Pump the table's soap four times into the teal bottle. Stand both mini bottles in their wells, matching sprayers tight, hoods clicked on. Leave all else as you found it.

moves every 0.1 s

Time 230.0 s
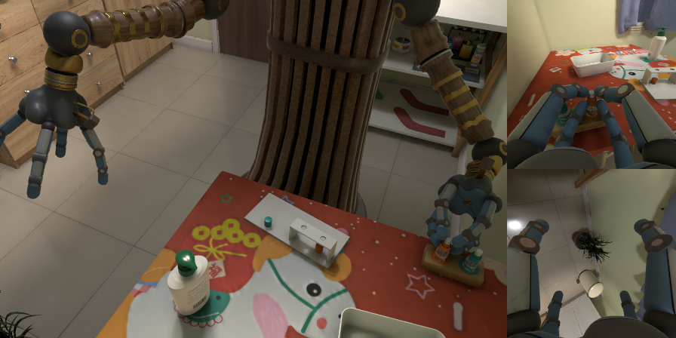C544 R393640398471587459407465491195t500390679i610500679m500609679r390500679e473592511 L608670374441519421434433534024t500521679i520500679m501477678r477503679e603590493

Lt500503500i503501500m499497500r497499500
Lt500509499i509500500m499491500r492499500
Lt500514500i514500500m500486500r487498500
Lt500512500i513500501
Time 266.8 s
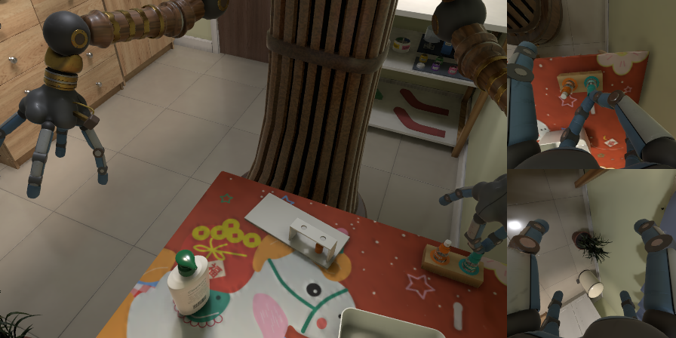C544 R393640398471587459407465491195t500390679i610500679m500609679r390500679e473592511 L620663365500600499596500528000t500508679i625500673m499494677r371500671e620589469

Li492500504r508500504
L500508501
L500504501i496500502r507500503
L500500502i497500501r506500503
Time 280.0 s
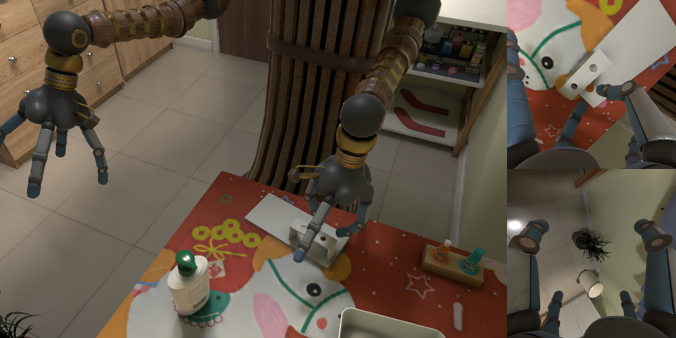C544 R393640398471587459407465491195t500390679i610500679m500609679r390500679e473592511 L546675386491599488420500560032t500526679i646500658m500474679r356500659e602591486

L494523494500501500500
L497518497
L499512499
L500506500
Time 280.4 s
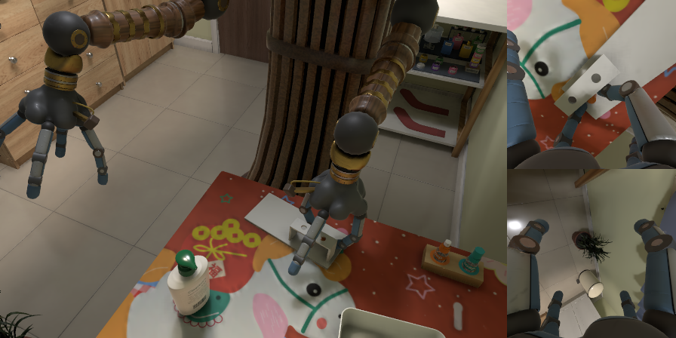C544 R393640398471587459407465491195t500390679i610500679m500609679r390500679e473592511 L544683384491599488421500561032t500526679i646500658m500474679r354500658e600592483

hold
L501499501
Lt500497500m500502500
Lt500495500m500504500
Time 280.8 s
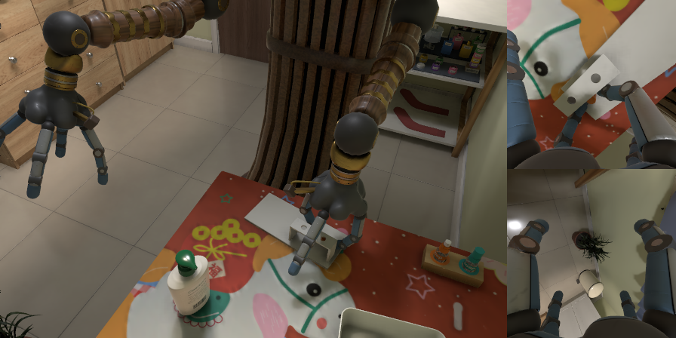C544 R393640398471587459407465491195t500390679i610500679m500609679r390500679e473592511 L544683384491599488421500561030t500525679i646500658m500475679r354500658e600592483

Lt500495500m500505500
Lt500495500m500505500
Lt500495500m500505500
Lt500495500m500505500
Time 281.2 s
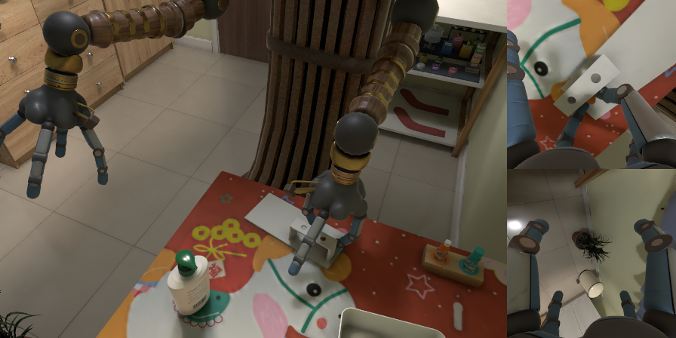C544 R393640398471587459407465491195t500390679i610500679m500609679r390500679e473592511 L544683384491599488421500561018t500518679i646500658m500481679r354500658e600592483

Lt500495500m500505500
Lt500499499m500501499
Lt500495497i498500502m500508496r501500501
Lt500491494i492500506m499514491r505500504
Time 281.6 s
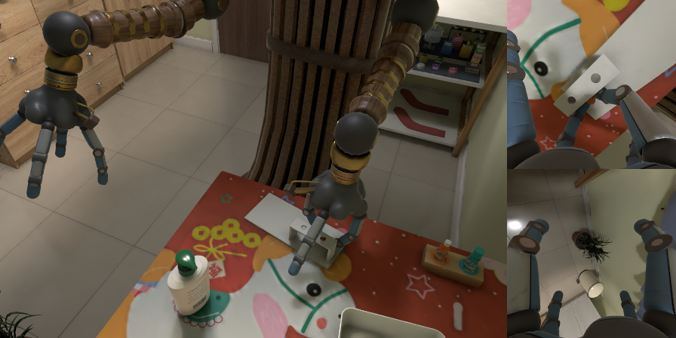C544 R393640398471587459407465491195t500390679i610500679m500609679r390500679e473592511 L544683384491599488421500561015t500516679i645500658m501482679r355500658e600592483

L500499500t500488493m499518489r509500507
L500495500i492500506r508500507
L500490501i492500506m500516491r508500506
L501486501i492500505r508500506
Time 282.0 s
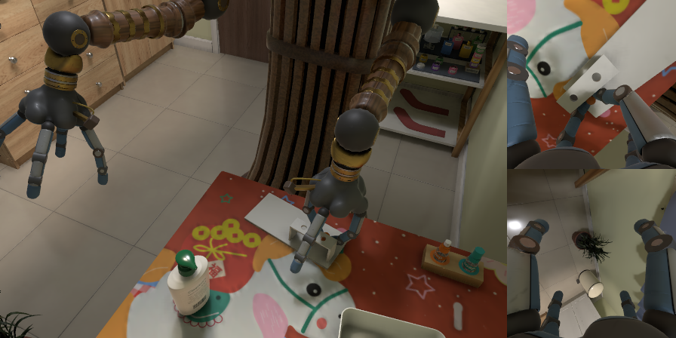C544 R393640398471587459407465491195t500390679i610500679m500609679r390500679e473592511 L544680384491599488421500561013t500516678i634500666m501483678r365500667e600592483

L501484501i492500505r508500506
L500485501i492500505m499516491r508500505
L500488501i492500505
Li492500504r502500501
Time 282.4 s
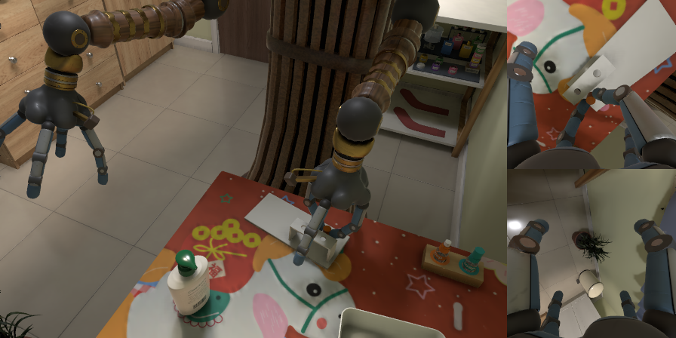C544 R393640398471587459407465491195t500390679i610500679m500609679r390500679e473592511 L544674384491599487421500561013t500516678i625500672m501483678r374500673e600592484

L501498500i492500504r503500502
Li493500504r504500502
hold
L501498501
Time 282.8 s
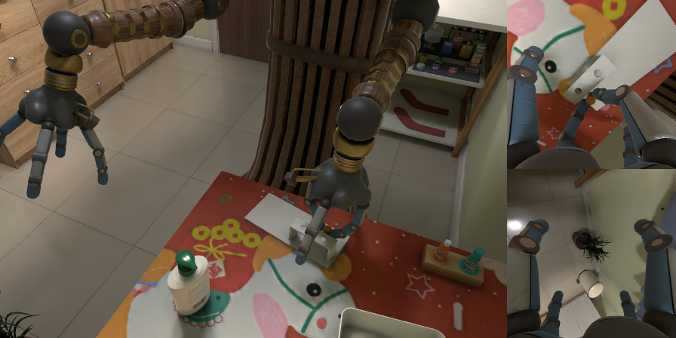C544 R393640398471587459407465491195t500390679i610500679m500609679r390500679e473592511 L544674384491599488421500561013t500516678i617500677m501483678r378500675e600592484

L502489501498500501500i498500501r502500501
L505480500496501501500r503500501
L511480500491503501500
L518485499487505501500
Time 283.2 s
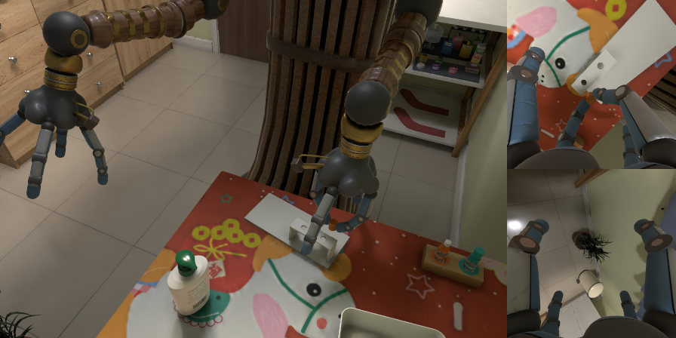C544 R393640398471587459407465491195t500390679i610500679m500609679r390500679e473592511 L548667384489597478423505563013t500516678i616500677m501483678r381500676e604590489

L528489498484507501500r503500501
L535490495483507501500e529486532
L538491494485507500500
L539492494487507500500
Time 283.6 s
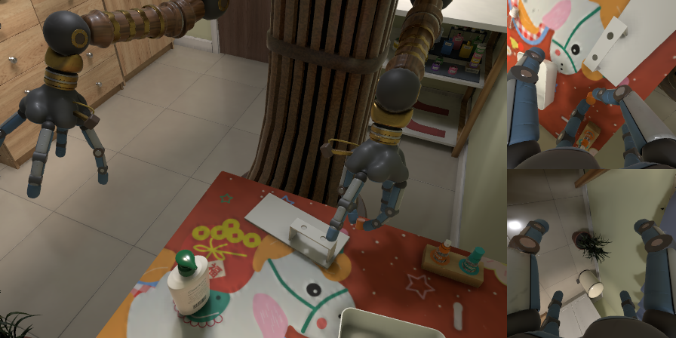C544 R393640398471587459407465491195t500390679i610500679m500609679r390500679e473592511 L563662380484590459430520569013t500516678i616500677m501483678r384500677e615585502

L539492494490507499500
L539492494494506498500
L538491493498506498500e519493500
L538491493501507497500e519496493
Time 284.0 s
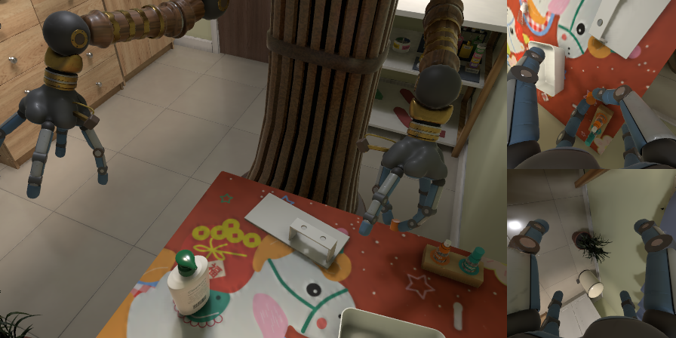C544 R393640398471587459407465491195t500390679i610500679m500609679r390500679e473592511 L580658377482587454438526574013t500516678i616500677m501483678r384500677e624580507

L538491492505507496500e514500486
L538491492509506496500e509504479
L536491492512506497500
L533492492514506497500
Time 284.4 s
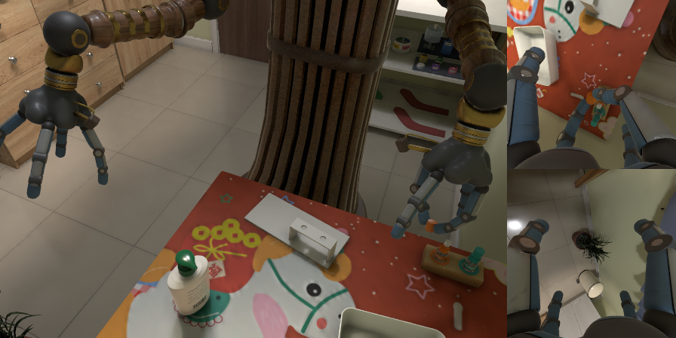C544 R393640398471587459407465491195t500390679i610500679m500609679r390500679e473592511 L594655374482593467446519582013t500516678i616500677m501483678r384500677e629581499

L529493493515506496500
L524496495514505497500
L516503496512504498500
L510509498509503498500
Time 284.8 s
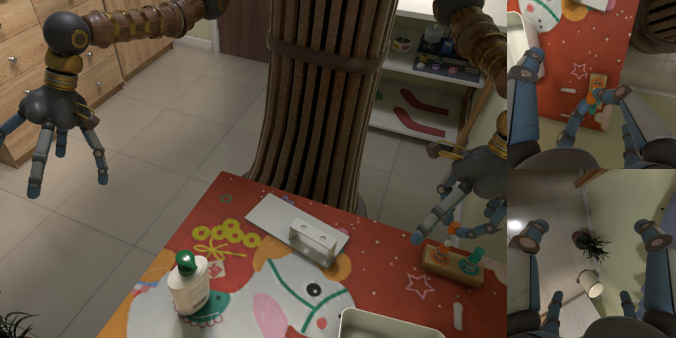C544 R393640398471587459407465491195t500390679i610500679m500609679r390500679e473592511 L605654371483598487454504589013t500516678i616500677m501483678r384500677e624586484

L505511500505501498500t500488493m498515491
L502510502503500498500
L499506502501500499500
L499501501
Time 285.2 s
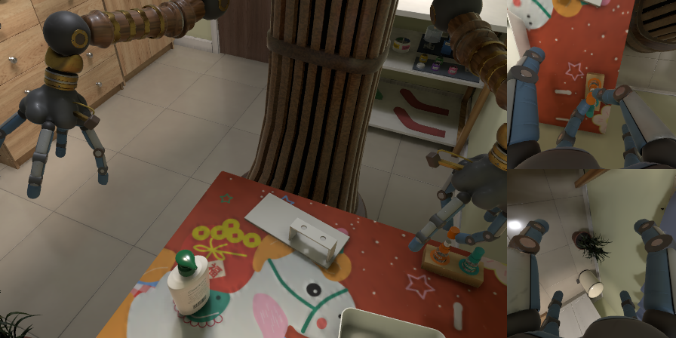C544 R393640398471587459407465491195t500390679i610500679m500609679r390500679e473592511 L606659371485599493456499590013t500515678i616500677m500483678r384500677e622588480

hold
hold
hold
hold
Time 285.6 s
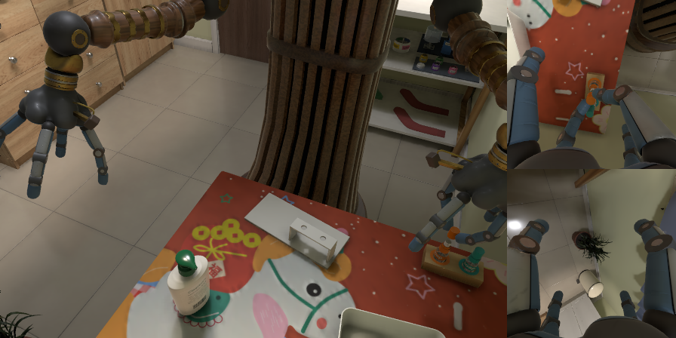C544 R393640398471587459407465491195t500390679i610500679m500609679r390500679e473592511 L606659371485599493455500590013t500515678i616500677m500483678r384500677e622588480

hold
hold
L500502501
L500505501
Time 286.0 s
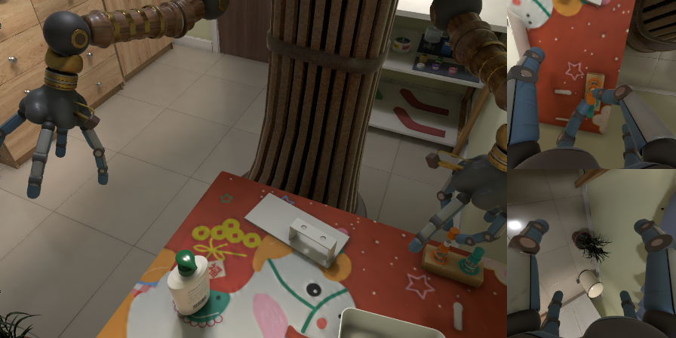C544 R393640398471587459407465491195t500390679i610500679m500609679r390500679e473592511 L606659371485599493455500590013t500515678i616500677m500483678r384500677e622588480

L500507501500500499500
L500507501e502499498
L500506501m500516492
L500505501
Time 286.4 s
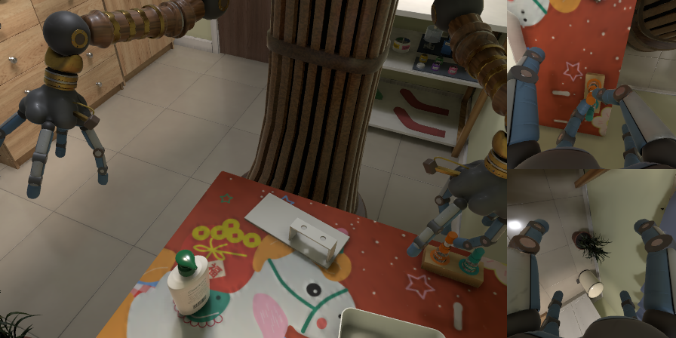C544 R393640398471587459407465491195t500390679i610500679m500609679r390500679e473592511 L607663371486599493455500590013t500515678i616500677m500483678r384500677e622587480

L499506501
L500507501
L500507501
L500506501
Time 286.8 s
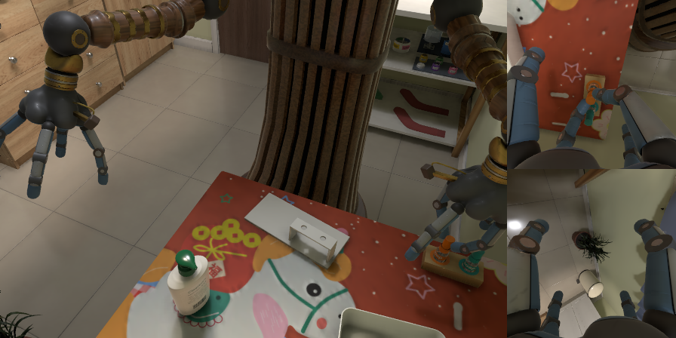C544 R393640398471587459407465491195t500390679i610500679m500609679r390500679e473592511 L606666371486599493455500590013t500515678i616500677m500483679r384500677e622588480

L500506501
L500505501
hold
hold
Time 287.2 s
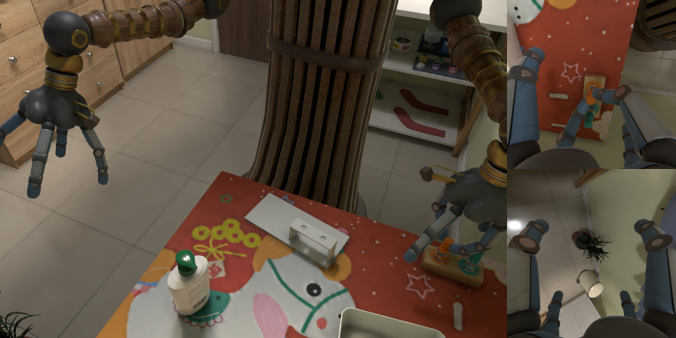C544 R393640398471587459407465491195t500390679i610500679m500609679r390500679e473592511 L606667371486599493455500590013t500515678i616500677m501483679r384500677e622588480

L500499501
Lt500489494m499517490
L500500501
L500500501
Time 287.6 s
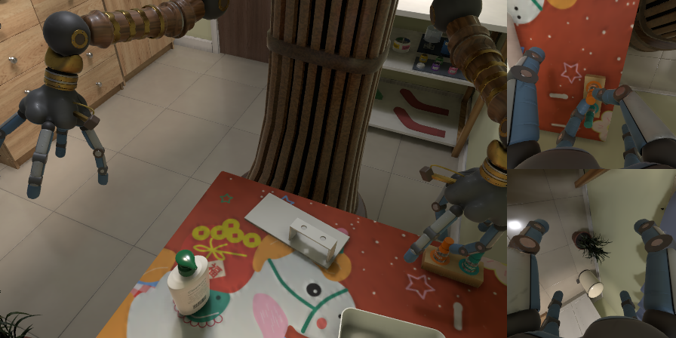C544 R393640398471587459407465491195t500390679i610500679m500609679r390500679e473592511 L606667371486599493455500590013t500515678i616500677m501483678r384500677e622588480

L500499501
hold
hold
hold
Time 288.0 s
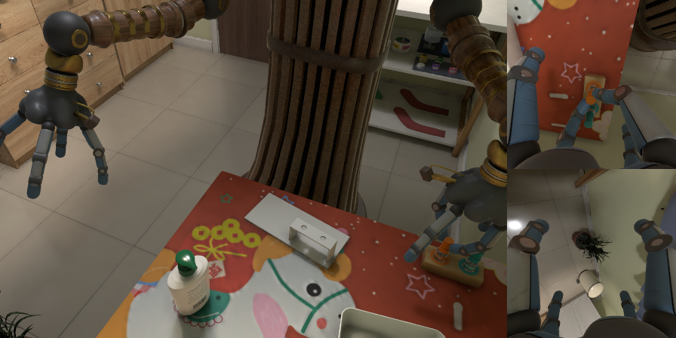C544 R393640398471587459407465491195t500390679i610500679m500609679r390500679e473592511 L606667371486599493455500590013t500516678i616500677m501483678r384500677e622588480

Lt500492496m499512494
Lt500498499m500503498
Lt500501500m500499500
Lt500501500m500499500
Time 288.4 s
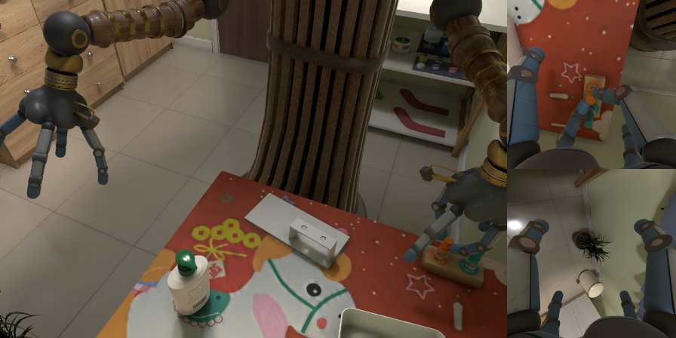C544 R393640398471587459407465491195t500390679i610500679m500609679r390500679e473592511 L606667371486599493455500590016t500517679i616500677m501482679r384500677e622588480

Lt500502500m500498500
Lt500502500m500498500
Lt500507500i507500497m500493500r493500497
Lt500507500i517500491r484500491
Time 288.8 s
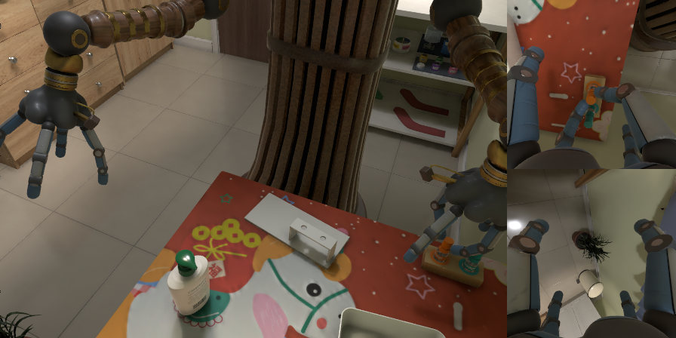C544 R393640398471587459407465491195t500390679i610500679m500609679r390500679e473592511 L606667371486599493455500590024t500522679i619500676m501478678r380500675e622588480

Li521500488m499495500r483500490
Li520500486r484500489
Li511500491r486500490
L500497501i505500496
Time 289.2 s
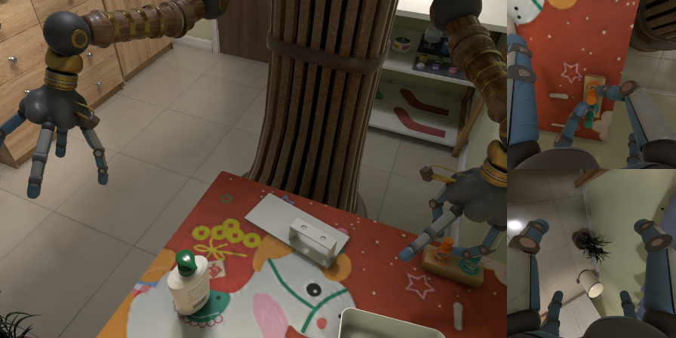C544 R393640398471587459407465491195t500390679i610500679m500609679r390500679e473592511 L606667371486599493455500590031t500525679i637500665m500475679r360500663e622588480

L500494501500500499500r493500495
L500488501502500496500r495500496
L499484501504500492500i505500496
L497484500505500491500i505500495
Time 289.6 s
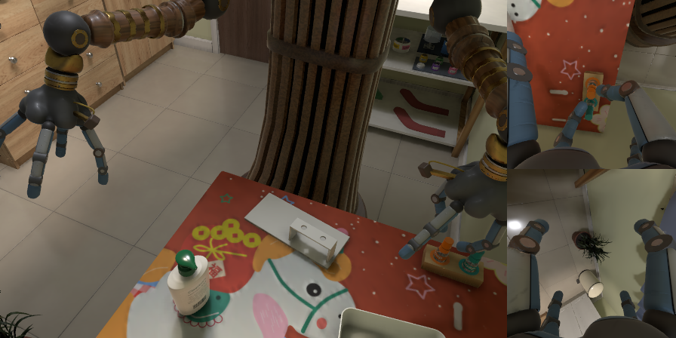C544 R393640398471587459407465491195t500390679i610500679m500609679r390500679e473592511 L607662371494600497455500590031t500525679i642500661m500475679r355500658e621588478

L497488499504500492500i504500496
L499493500502500495500i504500496
L500497501501500498500
hold
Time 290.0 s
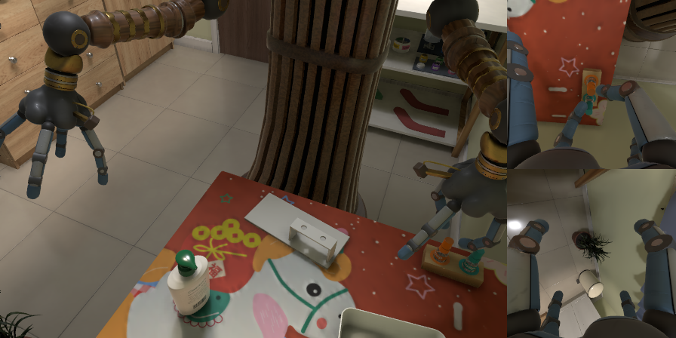C544 R393640398471587459407465491195t500390679i610500679m500609679r390500679e473592511 L606660371500600500455500590031t500525679i642500661m500475679r354500658e618589475

Lt500497500i504500496m500503500
Lt500495500m500504500
Lm500504500
Lt500495500m500505500
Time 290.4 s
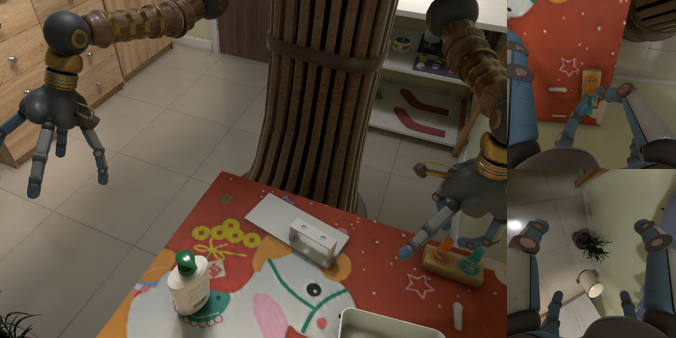C544 R393640398471587459407465491195t500390679i610500679m500609679r390500679e473592511 L606660371500600500455500590023t500521679i641500662m500478679r354500658e618589474

Lt500495500m500505500
Lt500495500m500505500
Lt500495500m500505500
Lt500495500m500505500
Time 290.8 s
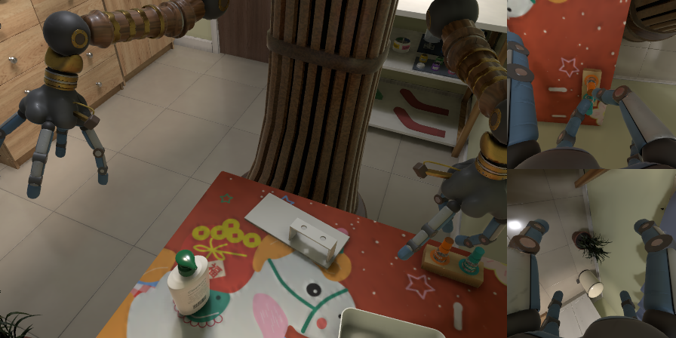C544 R393640398471587459407465491195t500390679i610500679m500609679r390500679e473592511 L606660371500600500455500590011t500515679i641500662m500484679r354500658e618589474

Lt500495500m500505500
Lt500495500m500506500
Lt500495500m500506500
Lt500495500m500506500
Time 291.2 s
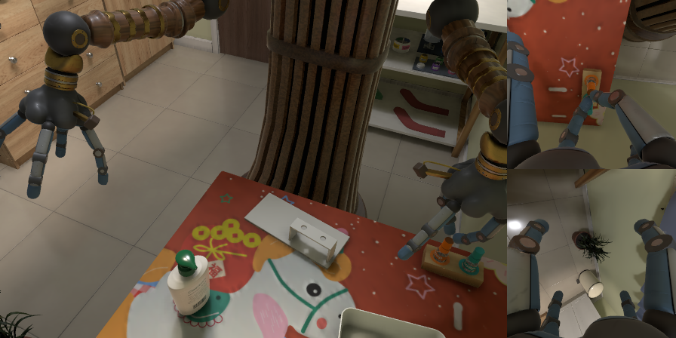C544 R393640398471587459407465491195t500390679i610500679m500609679r390500679e473592511 L606660371500600500455500590000t500508679i641500662m500490680r354500658e618589474

L500500501t500498499m500503498
L500503501t500495497i503500497m500508495r503500502
L500506501t500495497i499500501m500507496r507500506
L500507501t500496498i498500501r508500506
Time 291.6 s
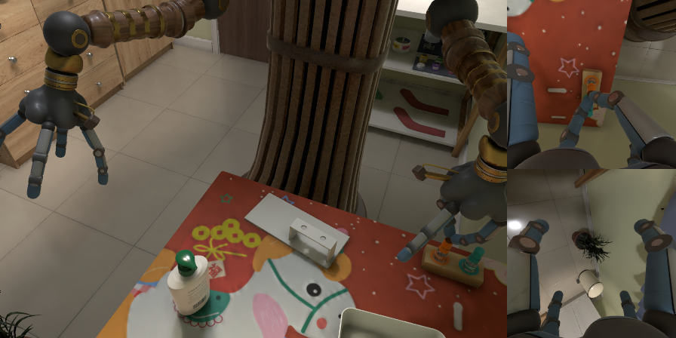C544 R393640398471587459407465491195t500390679i610500679m500609679r390500679e473592511 L606661371500600500456500590000t500507678i640500663m500491679r357500660e618589474

L500507501i499500501r507500506
L500507501i499500501r508500506
L500509502t500494497i497500502m500508496r505500504
L500511502t500491496i497500502m500513493r506500504
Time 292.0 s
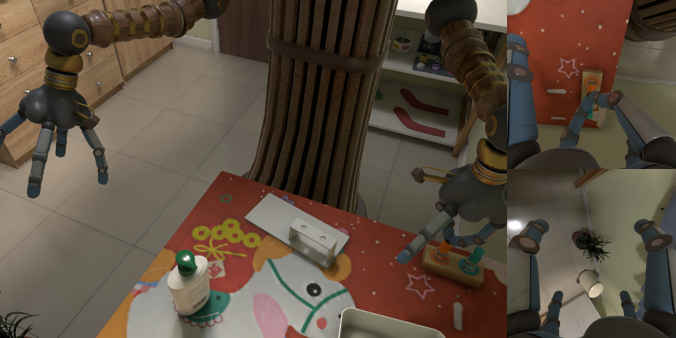C544 R393640398471587459407465491195t500390679i610500679m500609679r390500679e473592511 L606663371500600500455501590000t500507679i637500665m500492679r366500667e618589474

L500512501t500490495i495500503m500515492r507500505
L500512501i492500505r508500505
Li492500505r508500505
Li492500505
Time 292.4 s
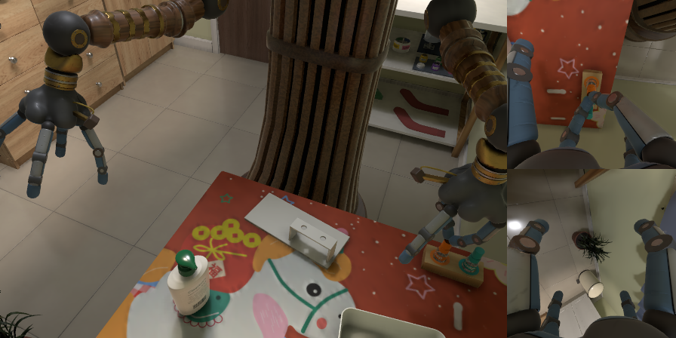C544 R393640398471587459407465491195t500390679i610500679m500609679r390500679e473592511 L606663371500600500455500590000t500506679i629500670m500492679r375500673e617589474

Li492500505r505500503
Li491500505r504500502
Li492500504
hold
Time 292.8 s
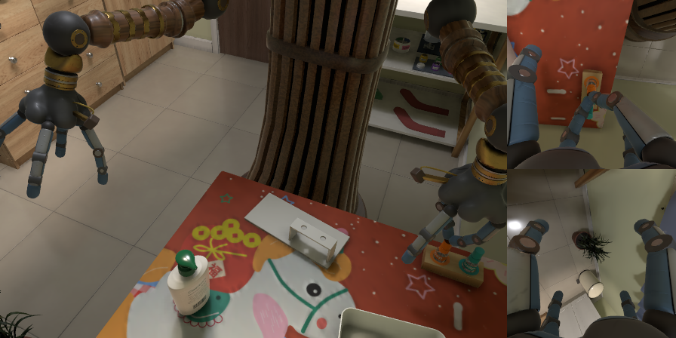C544 R393640398471587459407465491195t500390679i610500679m500609679r390500679e473592511 L606663371500600500455500590000t500506679i619500675m500492679r380500675e617589474

Li496500502r502500501
Li497500501r502500501
hold
hold
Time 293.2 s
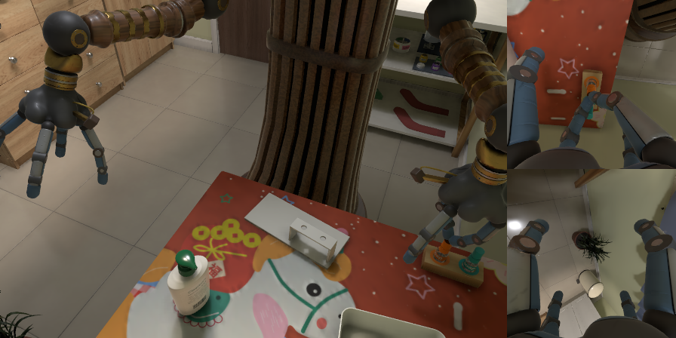C544 R393640398471587459407465491195t500390679i610500679m500609679r390500679e473592511 L606663371500600500455500590000t500506679i616500677m500492679r381500676e617589474

L501508501r501500500
L501504501
L500499501r502500500
L500496502r502500501e504499500
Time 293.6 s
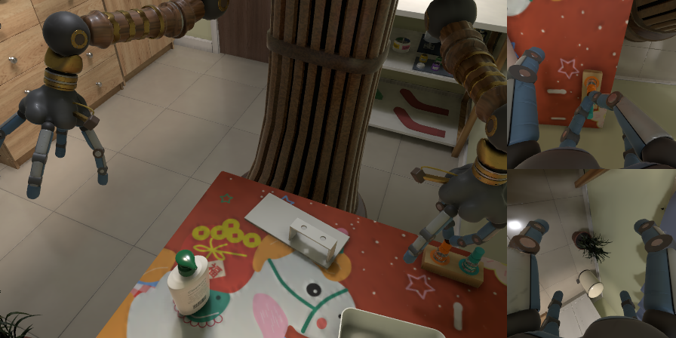C544 R393640398471587459407465491195t500390679i610500679m500609679r390500679e473592511 L606663371500600500456500590000t500507679i616500677m500492679r383500676e617590474

L501495502t500490494
hold
hold
hold
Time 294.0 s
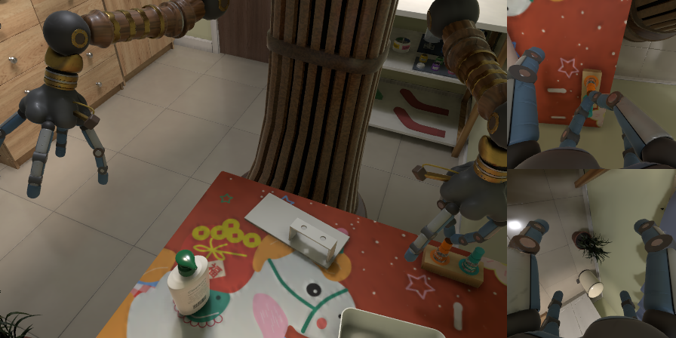C544 R393640398471587459407465491195t500390679i610500679m500609679r390500679e473592511 L606662371500600500455500590000t500507679i616500677m500492679r384500677e619589474

hold
hold
hold
Lt500497498i497500501m500504497r503500501
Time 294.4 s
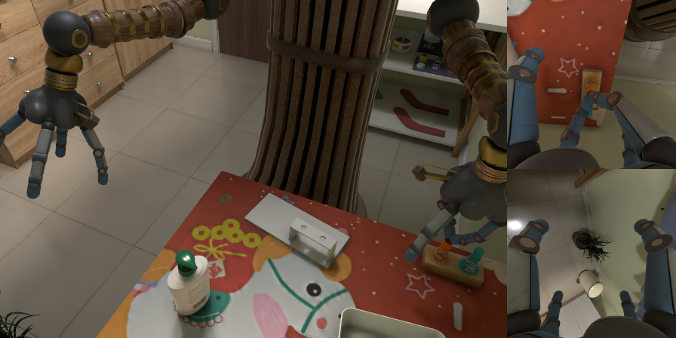C544 R393640398471587459407465491195t500390679i610500679m500609679r390500679e473592511 L606662371500600500455500590000t500507679i616500677m500492679r384500677e618589474

Lt500498498i505500498r495500497
Li509500496m500504497r491500495
L498490502499500500500t500507501i513500494m500495500r487500493
L496478505498500500500t500528503i517500490m500473503r481500489
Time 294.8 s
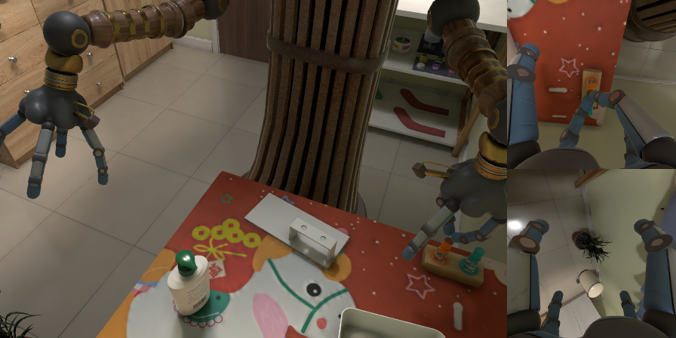C544 R393640398471587459407465491195t500390679i610500679m500609679r390500679e473592511 L606659371500600499455501590001t500511679i625500673m500490679r375500672e619589475

L489471512495500499500t500544501i516500489m500462502r480500487
L480469521492500498500t500539499i516500489m500458500r482500487
L474467529491500498500t500524497i513500490
L470466532491500499500t500509498e526484530
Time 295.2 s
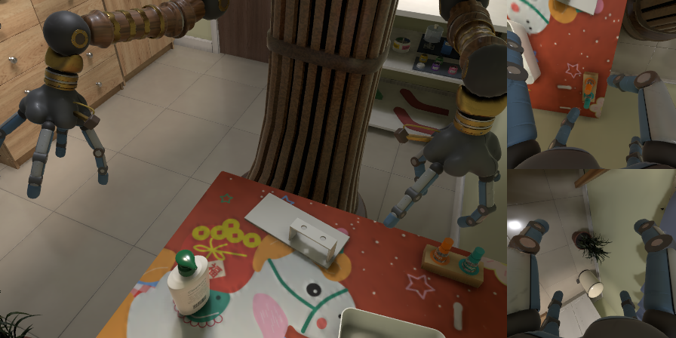C544 R393640398471587459407465491195t500390679i610500679m500609679r390500679e473592511 L597644380503599487456513589087t500555679i644500659m500448679r355500658e628585486

L470469530492500499500
L474473526493500499500
L480478521494500500500t500499501m500501500
L485483517495501500500m500501500
